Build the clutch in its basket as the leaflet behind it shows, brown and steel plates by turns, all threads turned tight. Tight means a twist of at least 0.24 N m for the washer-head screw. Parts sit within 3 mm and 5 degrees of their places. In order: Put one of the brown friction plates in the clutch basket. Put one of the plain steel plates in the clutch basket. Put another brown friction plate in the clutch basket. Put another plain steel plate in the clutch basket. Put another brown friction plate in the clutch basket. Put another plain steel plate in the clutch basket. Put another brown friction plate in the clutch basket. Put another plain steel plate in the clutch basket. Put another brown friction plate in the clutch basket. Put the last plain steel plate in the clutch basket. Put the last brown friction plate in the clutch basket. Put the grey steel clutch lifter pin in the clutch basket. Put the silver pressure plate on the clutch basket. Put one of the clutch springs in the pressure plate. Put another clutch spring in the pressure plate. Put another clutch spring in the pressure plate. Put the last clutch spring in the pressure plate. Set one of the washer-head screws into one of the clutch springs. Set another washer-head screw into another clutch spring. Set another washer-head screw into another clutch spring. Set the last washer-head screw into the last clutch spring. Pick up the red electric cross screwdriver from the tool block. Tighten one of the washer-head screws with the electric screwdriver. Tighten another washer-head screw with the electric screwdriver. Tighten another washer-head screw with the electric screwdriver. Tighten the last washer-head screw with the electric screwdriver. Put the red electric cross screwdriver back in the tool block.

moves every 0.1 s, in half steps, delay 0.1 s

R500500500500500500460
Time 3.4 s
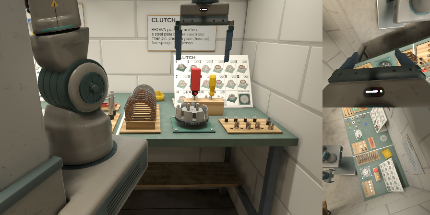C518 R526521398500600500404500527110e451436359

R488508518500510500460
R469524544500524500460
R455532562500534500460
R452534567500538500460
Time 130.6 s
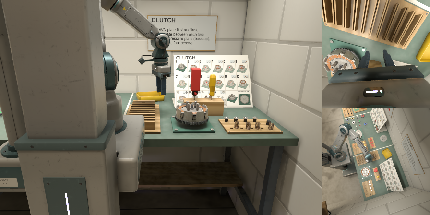C518 R496572511503600503454499589040e430464472

R421506572502472499500e461514501
R421504572502472499500e465516500
R420508570500472500500
R422510570502472499500
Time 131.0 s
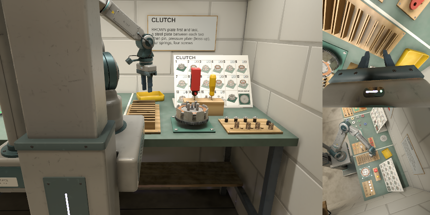C518 R479573526503600504436499577040e422468472

R422512572502472499500
R421512572502472499500
R420514570501472498500e471534514
R422516570501472498500e471538516
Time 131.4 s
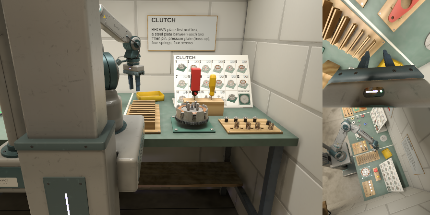C518 R462576542503600505422499562040e416474475

R422518570502472499500e476540519
R422518572502472499500
R422518570502472499500
R422518570502474499500
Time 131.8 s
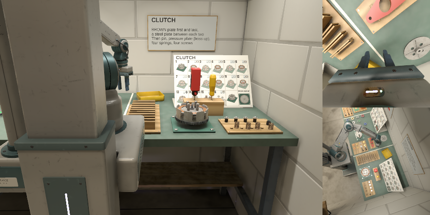C518 R445580557502600506410499544040e412483479

R422518570502474499500
R422518572502472499500
R420518570502472499500
R422518570502472499500e501572533
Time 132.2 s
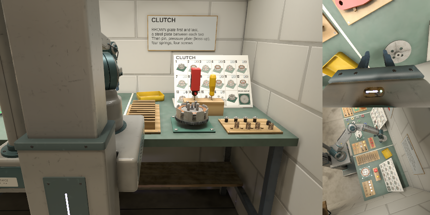C518 R428584572501600507403499526040e411495485

R422518572502472499500
R427518566502474499500
R456512542502484499500
R485504514
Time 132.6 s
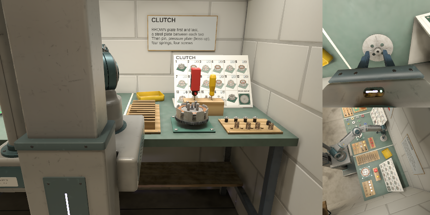C518 R414588584501600508400500508040e415511493

hold
R500498500
R501502502
R504520505500496500500
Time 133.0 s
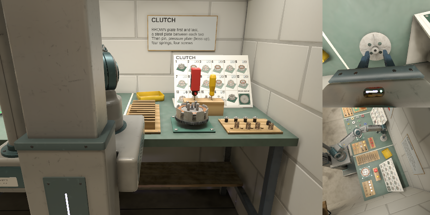C518 R413588585501600508400500508040e415511493

R509542510500494500500
R507548509
R502538506
R499520502
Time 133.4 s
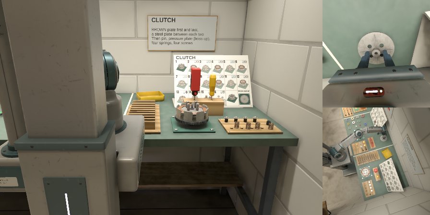C518 R414597586500600508400500506040e417518495

hold
hold
R501502502
R501504502
hold
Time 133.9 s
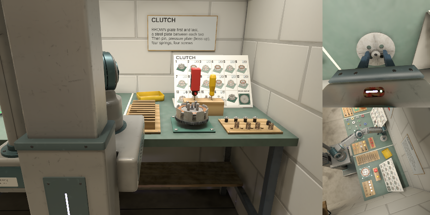C518 R414597587500600509400500506040e418519495

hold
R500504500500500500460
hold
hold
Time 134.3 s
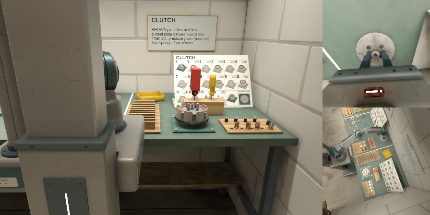C518 R414597587500600509400499506025e418519495

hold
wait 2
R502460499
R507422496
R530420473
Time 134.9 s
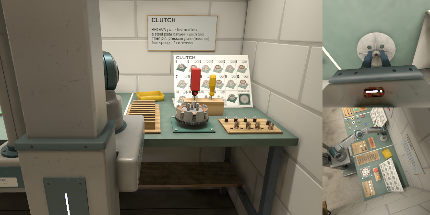C518 R414592587500600508400499506025e417513494

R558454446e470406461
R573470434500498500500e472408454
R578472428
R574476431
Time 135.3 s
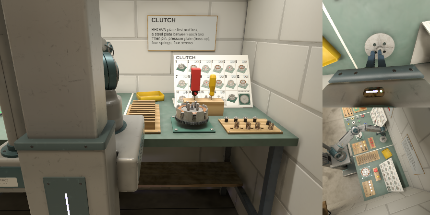C518 R429581574500600509400499504000e413493486

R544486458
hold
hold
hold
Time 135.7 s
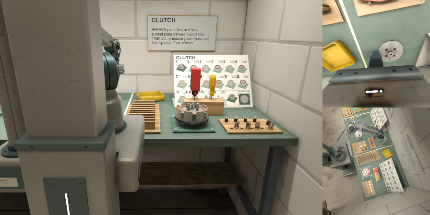C518 R434580568500600509400500504000e413488483

hold
R500500500500500500540
hold
hold
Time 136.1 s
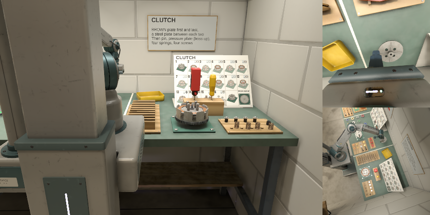C518 R434580568500600509400500504025e413488483

hold
hold
hold
R472516527498500501500
R442534554496502499500
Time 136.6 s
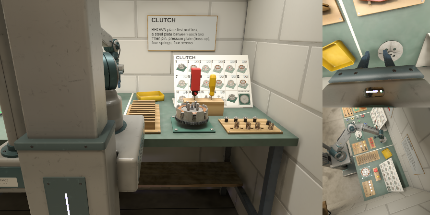C518 R432580570500600509400499504040e413490484

R429544566496502499500
R434538560496502499500
R460522536
R485510513
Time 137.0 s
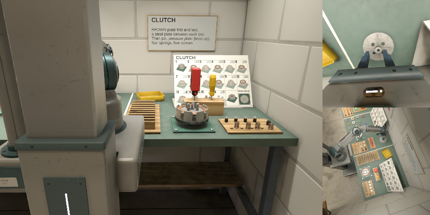C518 R419588582501600505400501506040e416509493

R498498501
hold
R501504502
R501518502
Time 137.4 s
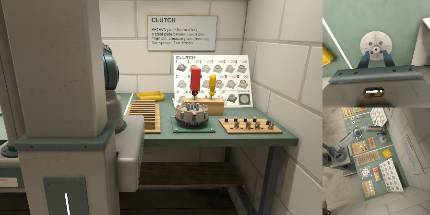C518 R419588582501600505400500506040e416509493

R502534501
R501544502
R501540502
R501526502
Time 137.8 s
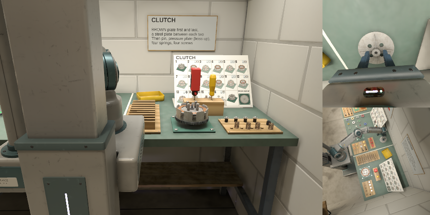C518 R419597582501600505400500506040e417513494

hold
hold
R500502500500500500460
hold
